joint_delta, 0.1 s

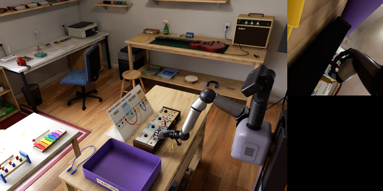R joints 124 -9 21 105 18 65 -93, 606 -17 74, 81 -52 -29, 56 82 11, 2, tips 14 28 90, 16 49 92, 5 38 52, -8 36 47. Torso joints 700. Base. Camera 143 1022 1068, 40 -76 -52, -90 -44 -4

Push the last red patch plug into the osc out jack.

R499500499499499500500504t500497500i499502499m500500500r500500500
